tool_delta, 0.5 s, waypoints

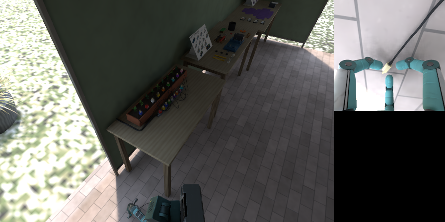R -376 2142 584, -8 99 -6, 58 0 -82, 33, tips 0 -25 136, 21 12 136, -21 12 136. Base. Camera 2154, -1 73 68, 100 1 0

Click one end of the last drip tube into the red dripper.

R501500509500500500501t500500500i500500500m500500500 B500500500
